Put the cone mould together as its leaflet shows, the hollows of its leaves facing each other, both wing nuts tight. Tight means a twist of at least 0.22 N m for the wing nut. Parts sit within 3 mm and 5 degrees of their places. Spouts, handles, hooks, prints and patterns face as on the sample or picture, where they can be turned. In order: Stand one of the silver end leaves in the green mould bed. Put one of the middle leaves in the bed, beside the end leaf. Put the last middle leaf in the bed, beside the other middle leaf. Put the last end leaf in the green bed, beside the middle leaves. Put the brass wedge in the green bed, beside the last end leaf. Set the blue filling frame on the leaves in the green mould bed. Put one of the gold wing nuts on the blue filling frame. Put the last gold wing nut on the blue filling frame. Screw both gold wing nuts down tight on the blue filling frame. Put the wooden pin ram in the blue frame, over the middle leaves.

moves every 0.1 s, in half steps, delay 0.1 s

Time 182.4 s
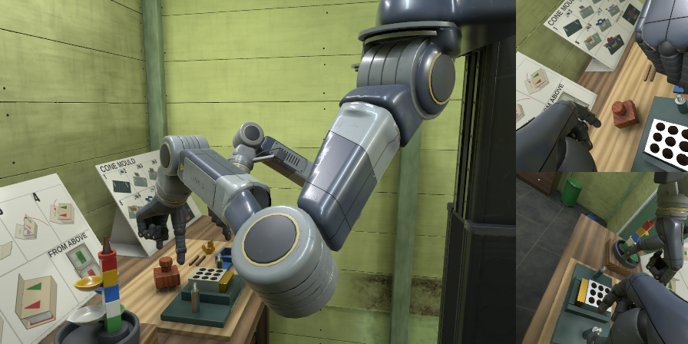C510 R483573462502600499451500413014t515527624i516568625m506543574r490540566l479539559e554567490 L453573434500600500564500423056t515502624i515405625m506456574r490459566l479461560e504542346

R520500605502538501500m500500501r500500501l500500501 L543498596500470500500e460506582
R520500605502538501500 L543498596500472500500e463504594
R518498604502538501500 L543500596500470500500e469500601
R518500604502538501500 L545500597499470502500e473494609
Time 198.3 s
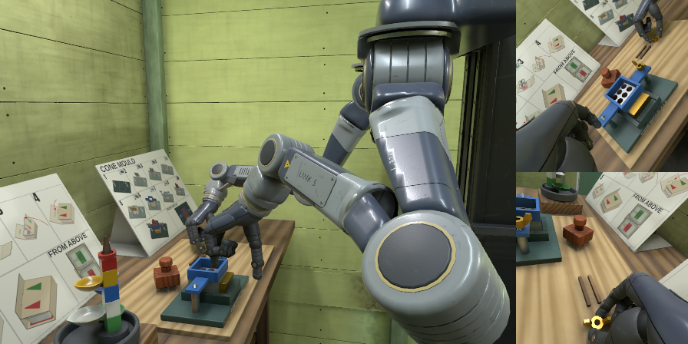C510 R461602505523593470420500440007t515530624i516560626m506544574r490540566l478540559e536557504 L486573412500600500584500446053t515500624i515407625m506457574r490460566l479461560e534537324

Rt501513496i501490496m500500497r500500497l500500498
R502498501t501515495i502487495l501500497
R502492501t501510497i502492497m500500497r500500497
R502474499t500505499i501496499m500500497r500500497l501501498
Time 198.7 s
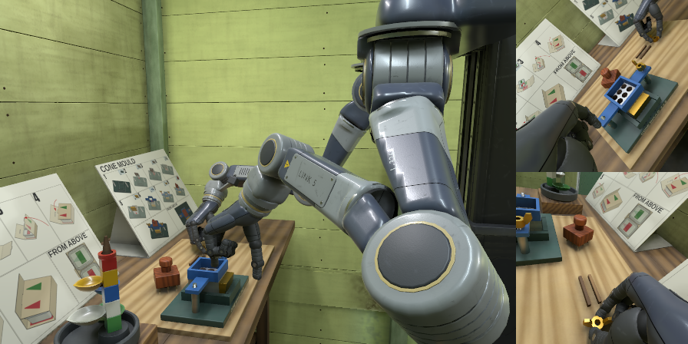C510 R461602505523593470420501440004t515532624i516559625m506544571r490540563l479540557e536557504 L486573412500600500584500446053t515500624i515407625m506457574r490460566l479461560e534538324

R502456499m500500497l500500498
R503438488m500500497r500500497l500500498
R502422476500498500500m500500497r500501498l500500498
R504416455
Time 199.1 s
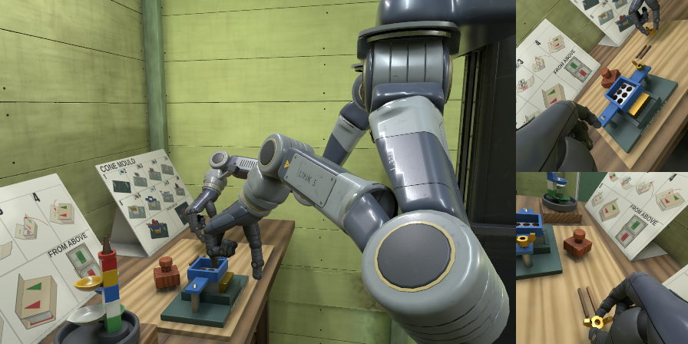C510 R461591503523593470420500440005t515532624i516560625m506544568r490540560l479540554e536557503 L486573412500600500584500446053t515500624i515407625m506457574r490460566l479461560e534537324

R505422433t501506499i501493498m500500497r500501499l500501498
R507446411498496499500t501508498i501491497r500501498
R506470398t501509497i501490496m500501497l500501498
R505486394500496500500t501511496i501489496
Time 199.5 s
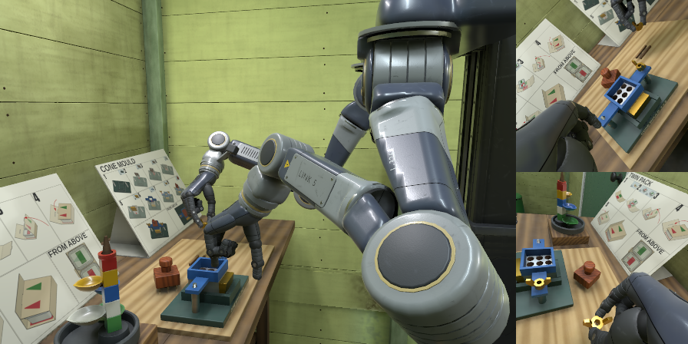C510 R462576487523593471421500438005t515532624i516559625m506544565r490541558l478541552e535558499 L486573412500600500584500446053t515500624i515407625m506457574r490460566l479461560e534537324

R506496392t501510497i501491497r499501498l500501499
R506500392498496499500t501505499i501496499
R508500392m500500501r499501500
R508500392499498502500l501499501
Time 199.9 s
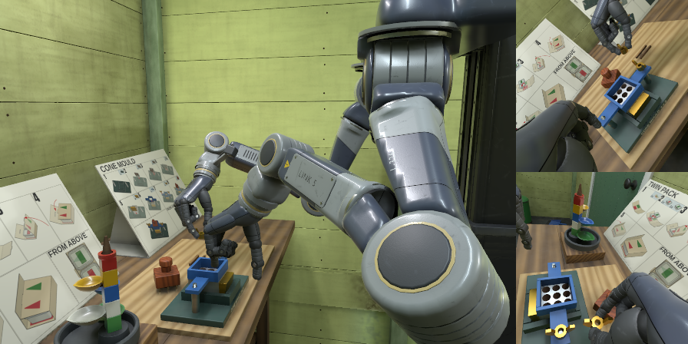C510 R463576462524593471423501436005t515532624i516559625m506545563r490542556l478542551e538561492 L486573411500600500584500446053t515500624i515407625m506457574r490460566l479461560e534538324

R508500392499496502500m500499501r500500501
R506498392
R505500396500498500500
R505508410500498500500m500500501
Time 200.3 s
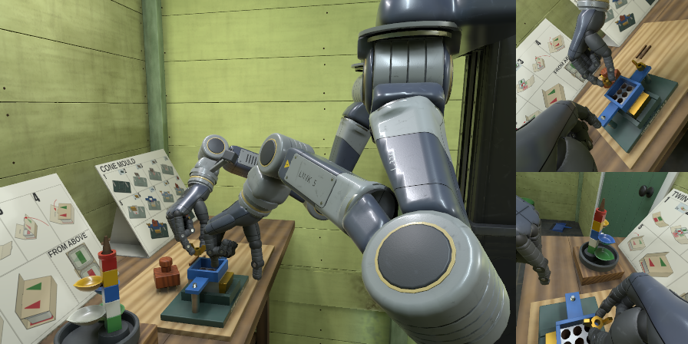C510 R464576438525593472425501434005t516532624i516560625m507544564r490542557l479541552e538561486 L486573411500600500584500446053t515500624i515407625m506457574r490460566l479461560e534538324

R507518427t501507498i501494498
R505526450498498501500t501509498i501492498m500500499
R503528472t501507498i501494498r500501499l500501499
R503518488t501505499i500495499
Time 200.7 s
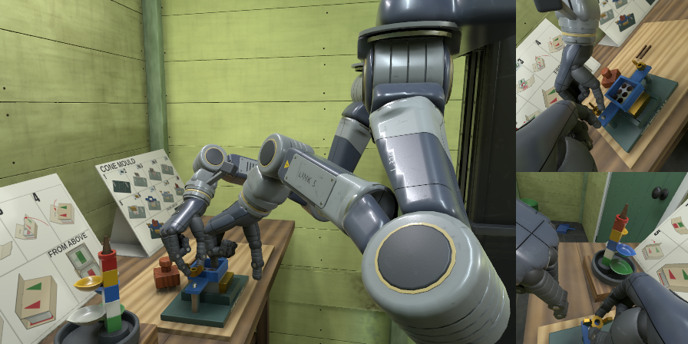C510 R465580423525593472426500433005t516532624i516560625m507544564r490542557l479541552e537561482 L486573411500600500584500446053t515500624i515407625m506457574r490460566l479461560e534538324

R504506499
Rm500500501r500500501l500499501
Rt500505499
hold
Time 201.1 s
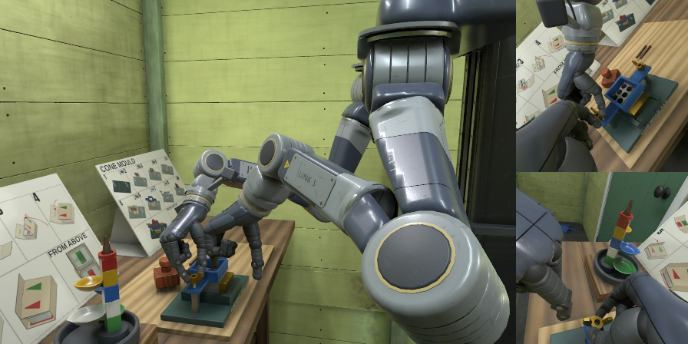C510 R465582422525593472426500433005t516532624i516560626m507544564r490543557l478541552e538561481 L486573411500600500584500446053t515500624i515407625m506457574r490460566l479461560e534538324

Rt500506499i501493498
R501498502
hold
hold
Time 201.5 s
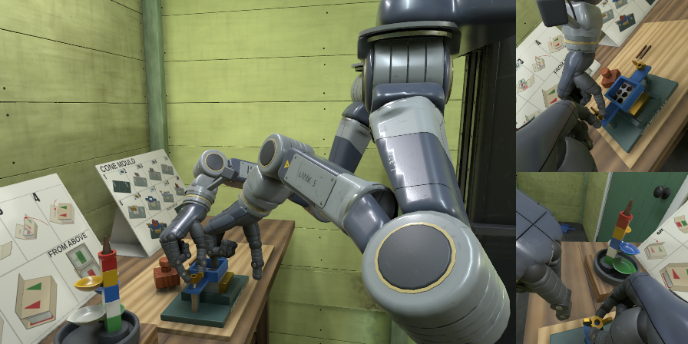C510 R465582423525593472426500433005t516532625i516560626m507544564r490543558l478541552e538561481 L486573411500600500584500446053t515500624i515407625m506457574r490460566l479461560e534538324

R503498505498490501500
R505498505498482501500
R503500503498488501500
hold
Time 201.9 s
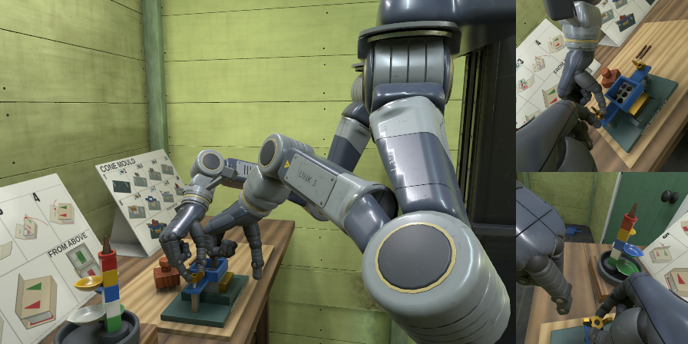C510 R465582423527593473431499427005t516532625i516560626m507544564r490543558l478541552e537560482 L486573411500600500584500446053t515500624i515407625m506457574r490460566l479461560e534538324

R501502502500500500500
R504504501
R502506501
R502506501
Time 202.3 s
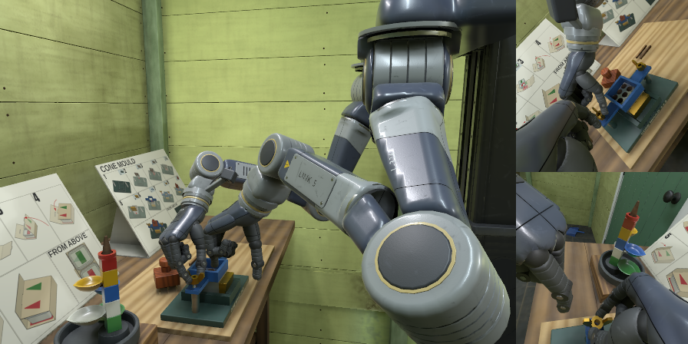C510 R465583423527592473431499427005t516532625i516560626m507544564r490543558l478541552e537560482 L486573411500600500584500446053t515500624i515407625m506457574r490460566l479461560e534538324

R501506502
R503504503
R503502503
Rt499508498i501492498
Rt500509497i502490497m500500499r500500499l501501499
Rt500511497i502489497m500501499
Rt500513496i502487495
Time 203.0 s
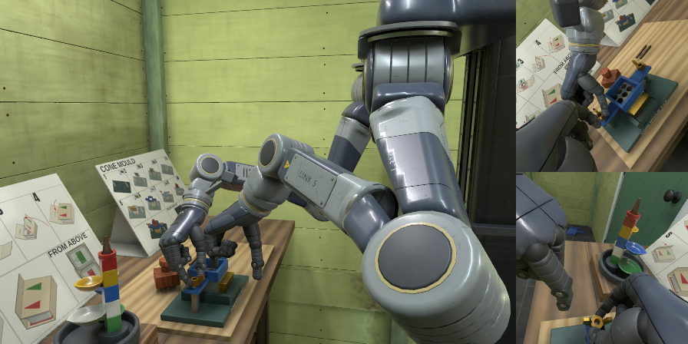C510 R465584423527592473432498427004t516533624i516560626m507544564r490543557l478541552e537560482 L486573411500600500584500446053t515500624i515407625m506457574r490460566l479461560e534538324

Rt500514496i502485495r500501499l500500499e495498511
Rm500500499e490496528
Re486494538
Re485490540
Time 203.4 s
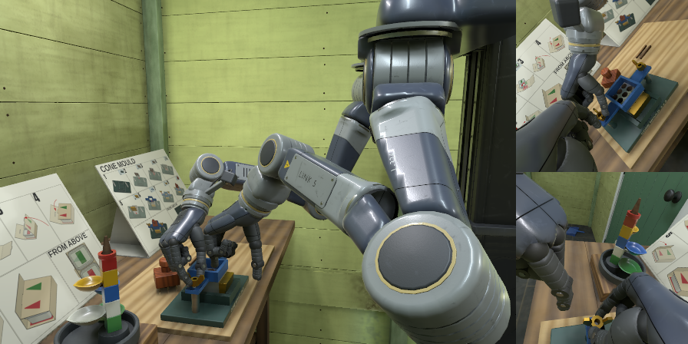C510 R465584423527593473432499427004t516533624i516559626m507545563r490543556l478542551e536560485 L486573411500600501584500446053t515500624i515407625m506457574r490460566l479461560e534538324

Re485488540
R502502501e483488539
Re483486541
Re483482541
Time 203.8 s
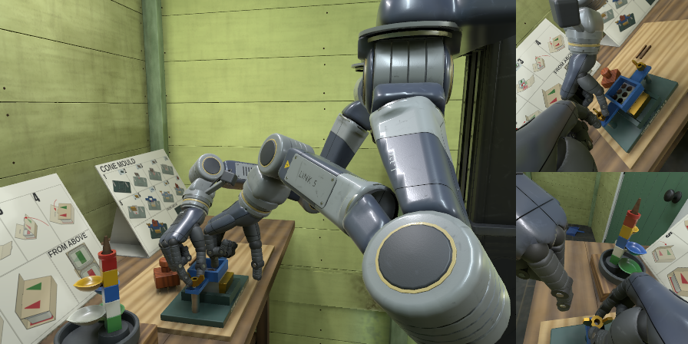C510 R465584423527593473432498427004t516533624i516559626m507545563r490543556l478542551e533558493 L486573411500600501584500446053t515500624i515407625m506457574r490460566l479461560e534538324

Re481478540
Re479476542
Re479472542
Re477468539
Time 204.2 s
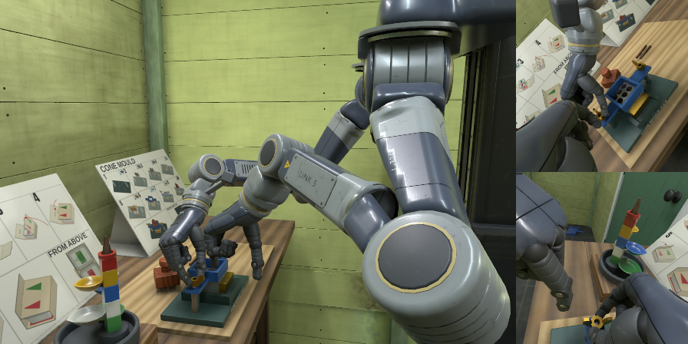C510 R465584423527593473431499427004t516533624i516559626m507545563r490543556l478542551e529553502 L486573411500600500584500446053t515500624i515407625m506457574r490460566l479461560e534538324

Re475464539
Re473462538
Re472458536
Re478464527
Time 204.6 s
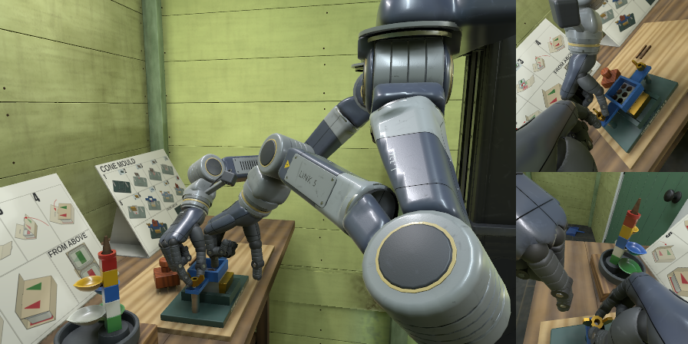C510 R465584423527593473432498427004t516533624i516559626m507545563r490543556l478542551e524546511 L486573411500600500584500446053t515500624i515407625m506457574r490460566l479461560e534538324

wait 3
R503500503t500507498i501493498
R503498503t501500500i500499500
Rt500498500i500501500
R502494501t500497500i500502500
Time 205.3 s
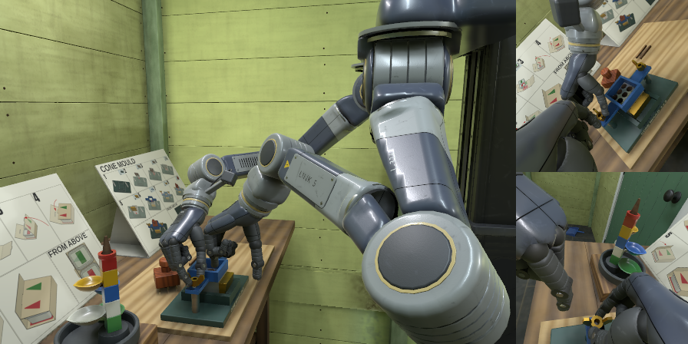C510 R465584423527592473431498427005t516532624i516560626m507545563r490543556l478542551e521541514 L486573411500600500584500446053t515500624i515407625m506457574r490460566l479461560e534538324

R504478501t500496500i500503500
R504462501t500501500i500499500
R503460505t500493500i500508500m500500502r500499502l500499501
R503468513503504503500t499486500i499515499m500497504r500497504l501497503e497484518 L501498504
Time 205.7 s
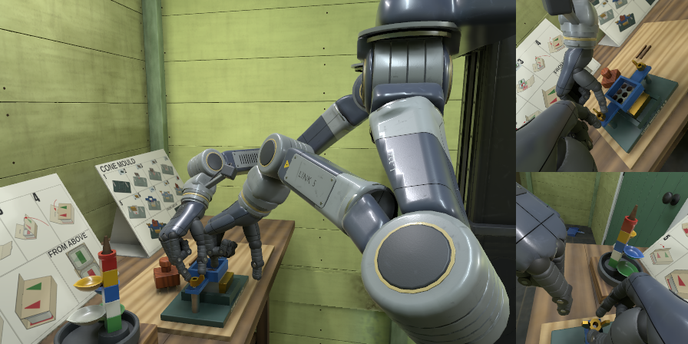C510 R465580423527593473431499427010t516529625i516562626m507545563r490543556l478542551e520540515 L486573411500600500584500446053t515500624i515407625m506457574r490460566l479461560e534538324

R506482541508516510500t499477500i499523499m500500505r500499503l501498505e517492536 L490498514499502502500
R509494569514526516500t499476500i499525500m500500506r500497504 L477500525499508502500
R511496584518530519500i500517500m500500506r500498504 L458500543501514502500
R512498588520534520500m499500506l500501503 L443500557503516505500
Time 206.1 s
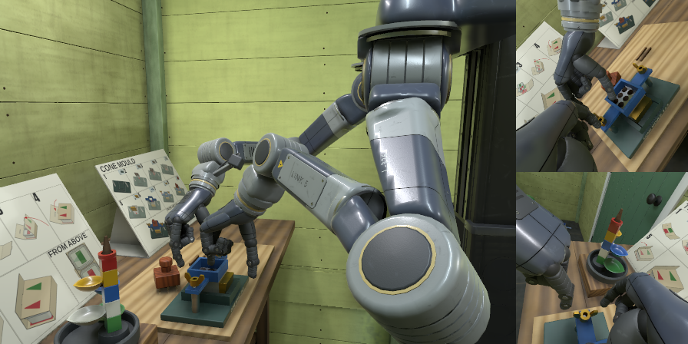C510 R465576432517596477424498435040t515509625i515585626m507544568r490541560l479539555e524539522 L483573414500600500583501444053t515500624i515407625m506457574r490460566l479461560e530539326

R509498589522534520500r500500502l500500503 L438500562505518505500
R510498587525532517500r500500502e546510529 L438498562505518505500
R509500569522526512500m500500501e530504520 L440498556503518505500
R505502545514518508500r500500502l500500501e518504509 L448500548503516505500
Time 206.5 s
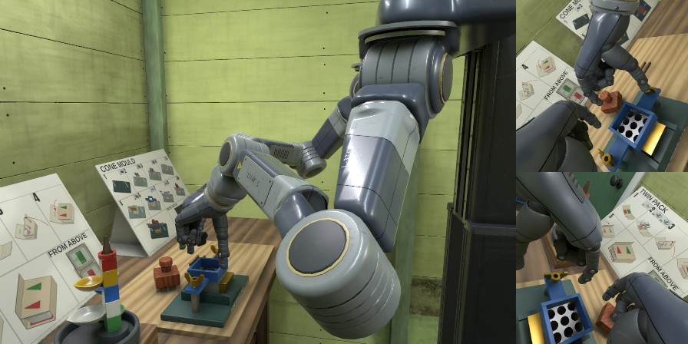C510 R466575452498599490410494456053t515500625i515593626m506544574r490539564l478539558e537542531 L470573427497600503574504433053t515500624i515407625m506457574r490460566l479461560e514540335

R502512523507510504500r500501501e512506501 L467514531503510503500
R504524507r500501501 L486528513
R504532499 L499538504
R502534499 L502542499
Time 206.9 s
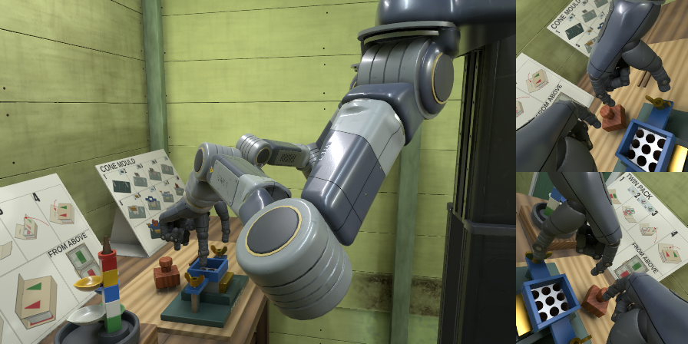C510 R467578459494600497407493464053t515500625i515593626m506544574r490540566l478539559e541544532 L461577435496600504568506427053t515500624i515407625m506457574r490460566l479461560e507539340

R502522501 L502528499
hold
hold
hold
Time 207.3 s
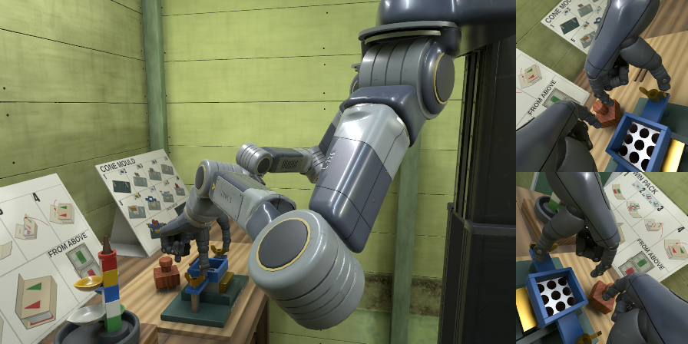C510 R467583459494600497407493464053t515500625i515593626m506544574r490540566l478539559e543546531 L461583435496600505568507427053t515500624i515407625m506457574r490460566l479461560e510542340

hold
hold
R502500499
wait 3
R506496491 L506500491
R510494484 L508500484e508492484
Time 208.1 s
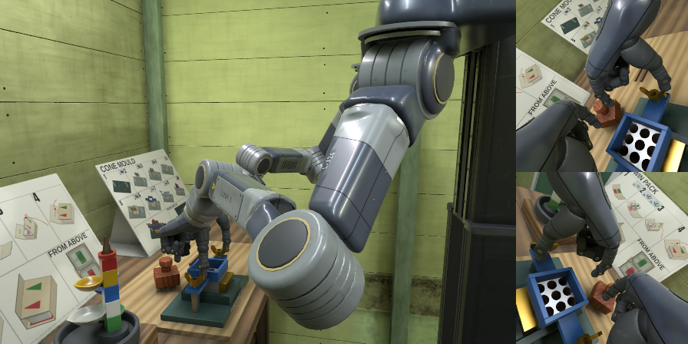C510 R467583458494600497407493464053t515500625i515593626m506544574r490540566l478539559e543546531 L461583435495600505569507427053t515500624i515407625m506457574r490460566l479461560e510542340

R509496473 L509498475
R500498467 L502498468
R486500465 L486500465
R473500470t503501500 L470500471t497501499
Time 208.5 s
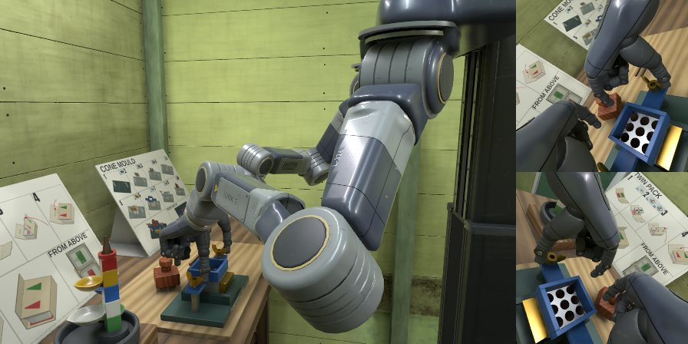C510 R467583453494600497407493464055t512498624i515593626m506544574r490540566l478539559e540547528 L462583429495600505569507428052t518499625i515407625m506457574r490460566l479461560e513540336

R460500487t504503500e461484490 L457500489t496502499
R454498511t504506501 L454500511t494501499
R466498534t502507501 L467500533
R489500549t499507501 L488500546t495497500
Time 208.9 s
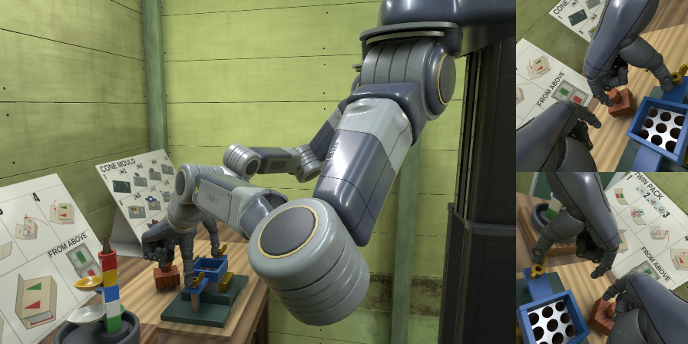C510 R459583451494600497407493464055t518498624i515593626m506544574r490540566l478539559e533544526 L453583428496600505569506428056t515502624i515407625m506457574r490460566l479461560e510538336

R516500550t497505500 L514498547t498497501
R537500539t496502500 L536496536t500497501e495510517
R548500515t495499500 L550498515t503496501e513510499
R551500489t495496499 L552500491t505497501
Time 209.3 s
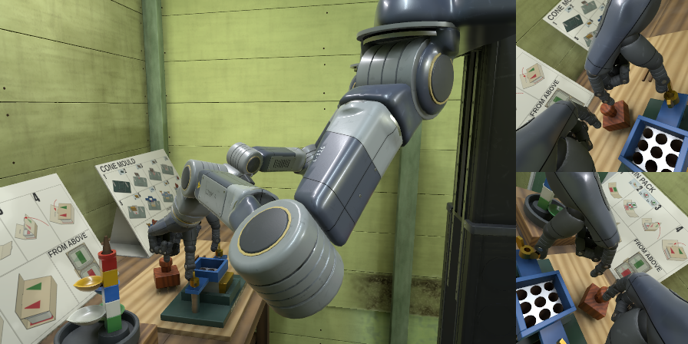C510 R462583460493600497407493464046t517507625i515593626m506544574r490540566l478539559e540545530 L457583436495600505568507427053t509500624i515407625m506457574r490460566l479461560e505539341

R538500467t497494499 L537500469t506500501
R517500453t500493499 L519500453t506503500
R490500452t503493500e457496474 L490500452t504505499
R469498461t505496500 L467500462t501506499
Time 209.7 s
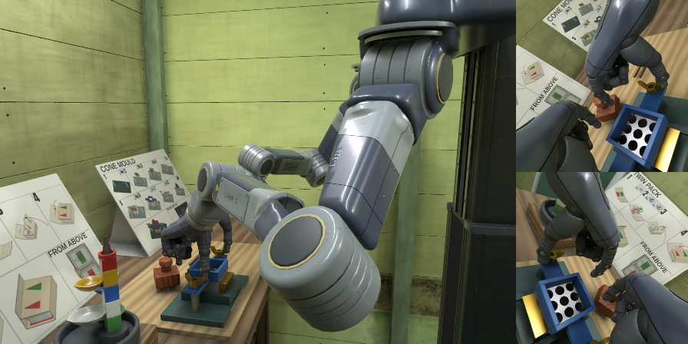C510 R468583454494600497407493464053t509500624i515593626m506544574r490540566l478539559e542548528 L463583430495600505568507427048t517495625i515407625m506457574r490460566l479461560e512540336

R457498484t507500501 L454500486t498506499
R452498508t506504501 L452500510t495504499
R465498532t503505501 L465500530t494500500
R486500546t500507501 L484498545t494496500
